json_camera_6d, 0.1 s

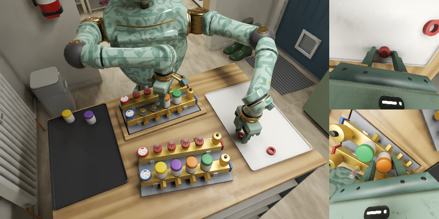R 2 -43 893, 4 63 77, -32 74 -59, 48. L 302 100 868, 4 63 77, 19 76 -63, 46. Base. Camera 767, -4 -63 -78
{"right": {"position": [0.002, -0.043, 0.893], "rotation": [0.946, 0.227, -0.232, -0.323, 0.742, -0.588], "gripper": 0.048}, "left": {"position": [0.302, 0.100, 0.868], "rotation": [0.981, -0.172, 0.094, 0.192, 0.756, -0.626], "gripper": 0.046}, "base": [0.000, 0.000, 0.000]}

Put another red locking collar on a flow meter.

{"right": {"position": [0.002, -0.043, 0.893], "rotation": [0.946, 0.227, -0.232, -0.322, 0.742, -0.588], "gripper": 0.048}, "left": {"position": [0.302, 0.100, 0.868], "rotation": [0.980, -0.174, 0.092, 0.192, 0.754, -0.628], "gripper": 0.046}, "base": [0.000, 0.000, 0.000]}
